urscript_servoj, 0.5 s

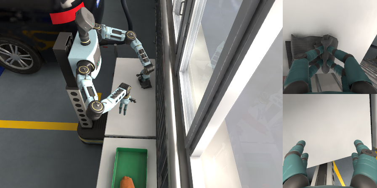R joints 78 71 -103 132 -110 74 -6, 335 -238 123, 0 0 -100, -35 -94 0, 112, tips 18 -66 131, 19 66 131, -19 66 131, -19 -66 131. L joints 77 12 -110 66 83 -90 -7, 464 139 59, -19 40 -90, -36 82 44, 2, tips 18 0 131, 19 -18 131, -19 -21 130, -19 -3 128. Torso joints 729. Base. Camera 459 -1157 1462, 0 62 -79, 100 3 2
servoj([1.3552, 1.2388, -1.8029, 2.2970, -1.9208, 1.2980, -0.1023]) # right
rq_move(0) # right
set_thumb([0.018, -0.066, 0.131]) # right
set_index([0.019, 0.066, 0.131]) # right
set_middle([-0.019, 0.066, 0.131]) # right
set_ring([-0.019, -0.066, 0.131]) # right
servoj([1.3366, 0.2057, -1.9269, 1.1584, 1.4536, -1.5665, -0.1293]) # left
rq_move(250) # left
set_thumb([0.018, 0.000, 0.131]) # left
set_index([0.019, -0.018, 0.131]) # left
set_middle([-0.019, -0.021, 0.130]) # left
set_ring([-0.019, -0.003, 0.128]) # left
set_torso([0.729])
set_base([0.000, 0.000, 0.0000])

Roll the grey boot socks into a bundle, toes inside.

servoj([1.3544, 1.2402, -1.8032, 2.2971, -1.9205, 1.2956, -0.1036]) # right
set_thumb([0.019, -0.067, 0.132]) # right
servoj([1.3004, 0.1244, -1.9215, 1.0285, 1.4678, -1.5923, -0.1035]) # left
rq_move(255) # left
set_thumb([0.018, -0.015, 0.122]) # left
set_index([0.019, 0.006, 0.120]) # left
set_middle([-0.019, -0.003, 0.122]) # left
set_ring([-0.019, -0.019, 0.117]) # left
set_base([0.000, 0.000, -0.0002])
